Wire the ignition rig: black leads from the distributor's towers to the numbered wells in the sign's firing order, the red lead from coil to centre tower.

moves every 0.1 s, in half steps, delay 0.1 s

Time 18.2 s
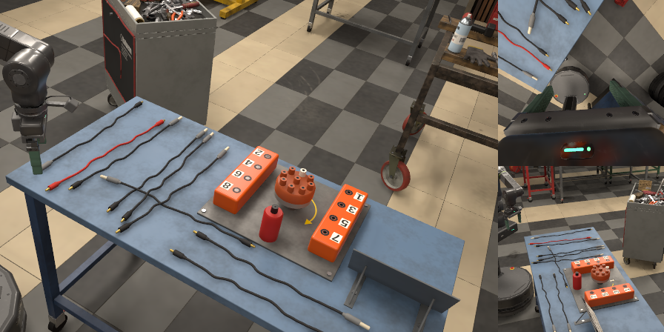C538 R395697481500600500523500403110e316595503

B502508496
B503513494
B505517492
B506522490
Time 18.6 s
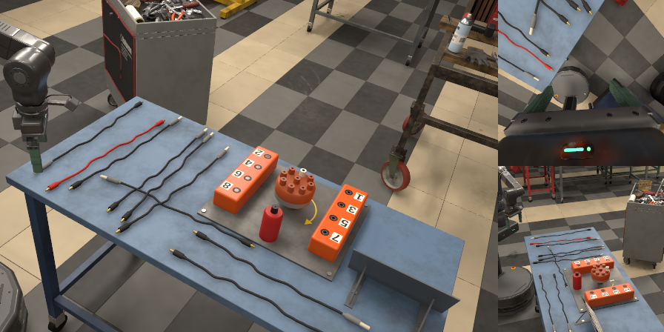C538 R395697484500600500522500402110e316595506

B507526488
B508530486
B509534484
B510538483
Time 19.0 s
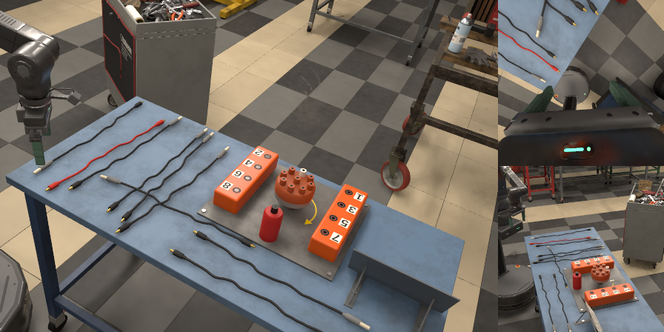C538 R394697491500600500518500402110e317595516

B512541481
B513545479
B514549477
B515552475
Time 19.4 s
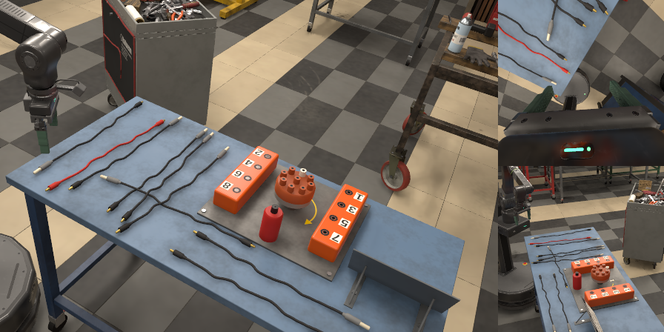C538 R394698503500600500512500401110e319595532

B516555474
B516558473
B517560472
B518562470
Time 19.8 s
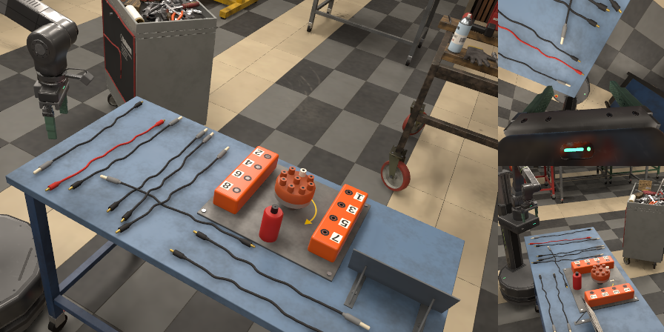C538 R396697519500600500504500400110e322595553

B519564469
B519566469
B520568468
B520569467
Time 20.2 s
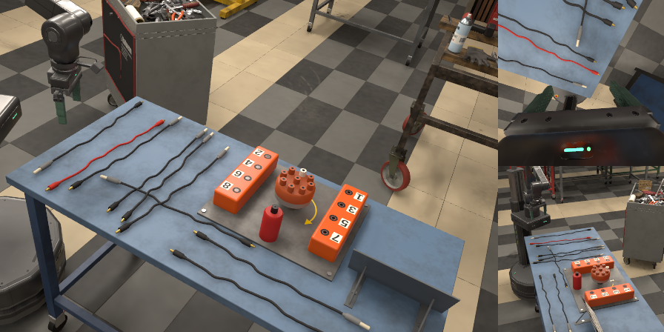C538 R399697537500600500494500400110e329595577

B521570467
B521571467
B521571467
B520571467
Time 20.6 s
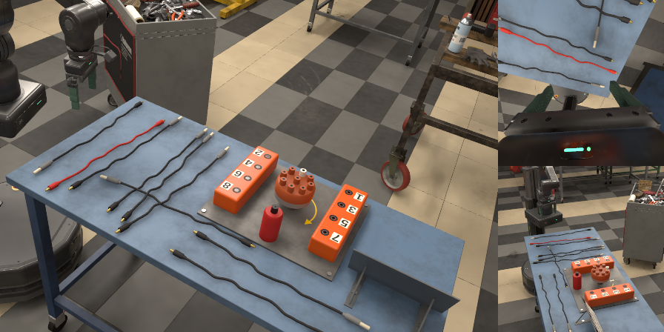C538 R404697556500600500484500401110e339595603

B520571467
B521570466
B521569467
B520569468
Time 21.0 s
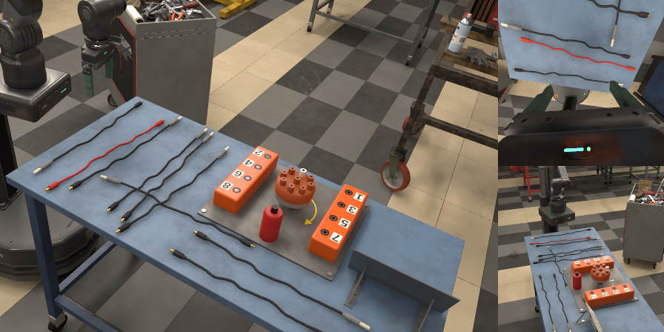C538 R411697574500600500474500404110e351595628

B519568468
B519566469
B519563470
B518561471
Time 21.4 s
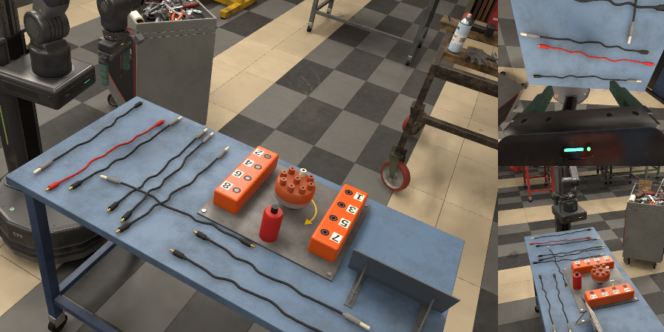C538 R420697591500600500465500406110e365595651

B517559472
B516557474
B515554475
B514550476
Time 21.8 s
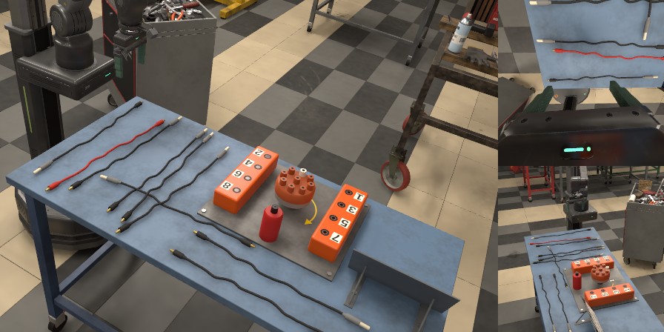C538 R429697605500600500457500410110e380595669

B513547477
B512543479
B511540482
B510536484
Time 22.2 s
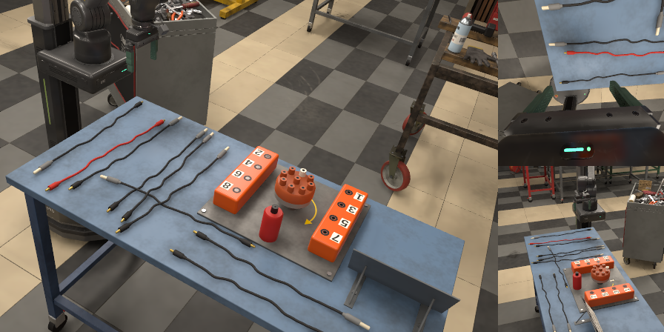C538 R436697615500600500451500413110e392595683

B509532485
B508528486
B507524489
B505520491
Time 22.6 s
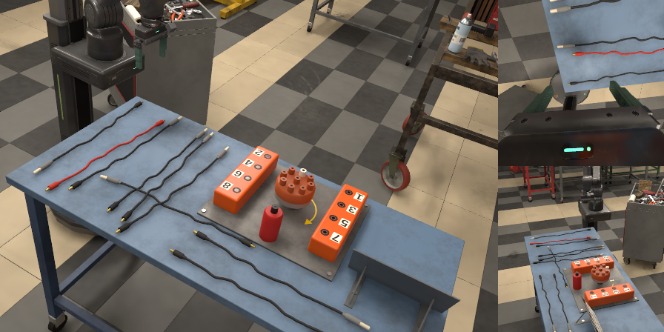C538 R442697622500600500447500415110e401595692

B504515493
B503510495
B502506497
hold
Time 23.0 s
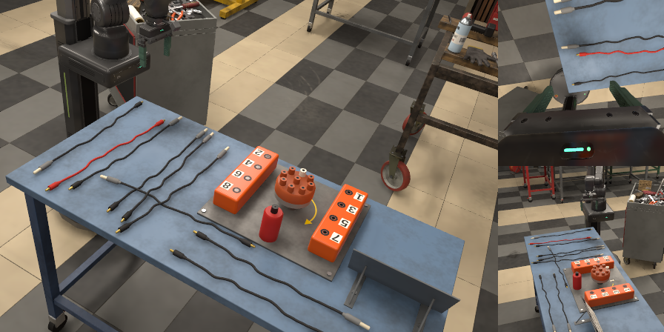C538 R444697625500600500445500416110e406595696

hold
hold
B500501499
B502503496
